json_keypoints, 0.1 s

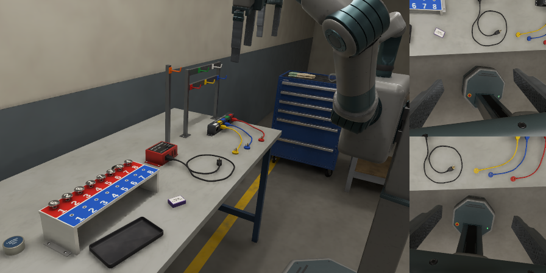R 522 20 590, 0 0 -100, 0 -100 0, 128. L 380 456 563, 16 -23 -96, 28 -92 26, 128. Camera -126 1297 662, 56 -74 -37, -79 -61 5
{"right": {"points": [522.7, 20.0, 710.1, 522.4, 93.9, 590.0, 522.5, -54.1, 590.1]}, "left": {"points": [361.1, 483.5, 678.5, 400.1, 387.8, 582.6, 359.3, 524.7, 543.7]}}

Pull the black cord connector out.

{"right": {"points": [522.8, 19.7, 709.9, 522.5, 93.7, 589.9, 522.6, -54.3, 589.9]}, "left": {"points": [355.6, 536.5, 638.5, 408.5, 433.6, 558.0, 354.2, 558.1, 499.2]}}
